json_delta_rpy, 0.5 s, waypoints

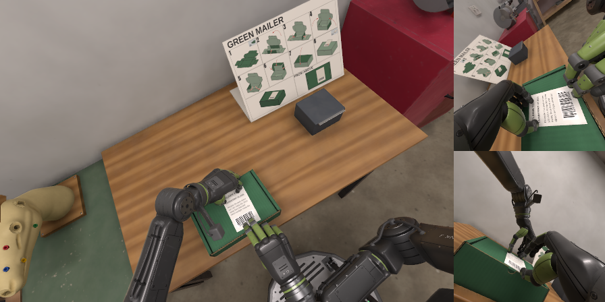R 378 56 108, 81 -8 -58, 58 -8 81, 30, tips 15 24 124, 24 69 125, 6 69 125, -10 41 66, -21 39 59. L 499 43 89, 0 -4 -100, -17 98 -4, 35, tips 12 -19 125, 21 -69 125, 4 -69 125, -13 -70 122, -27 -72 109. Base. Camera 291 74 729, 46 -15 -88, -58 -80 -17

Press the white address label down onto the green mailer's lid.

{"right": {"position": {"x": -25.9, "y": -40.5, "z": 25.3}, "rotation": {"roll": -0.1, "pitch": 0.1, "yaw": 0.0}, "grip": 0.47, "thumb": {"thumb_x": 0.0, "thumb_y": -6.4, "thumb_z": -0.1}, "index": {"index_x": 0.0, "index_y": 6.8, "index_z": 0.0}, "middle": {"middle_x": 0.0, "middle_y": 6.8, "middle_z": 0.0}, "ring": {"ring_x": 0.0, "ring_y": 0.0, "ring_z": 0.2}, "little": {"little_x": 0.6, "little_y": 0.1, "little_z": -0.6}}, "left": {"position": {"x": -23.4, "y": 2.3, "z": 11.3}, "rotation": {"roll": -0.4, "pitch": 0.1, "yaw": -1.2}, "grip": 0.35, "thumb": {"thumb_x": 1.6, "thumb_y": -2.8, "thumb_z": 0.0}, "index": {"index_x": -0.1, "index_y": 0.3, "index_z": 0.6}, "middle": {"middle_x": 0.0, "middle_y": 0.1, "middle_z": 0.0}, "ring": {"ring_x": 0.0, "ring_y": 0.1, "ring_z": 0.0}, "little": {"little_x": 0.0, "little_y": 0.1, "little_z": 0.0}}, "base": {"forward": 0.0, "left": 0.1, "turn_left": 0.0}}
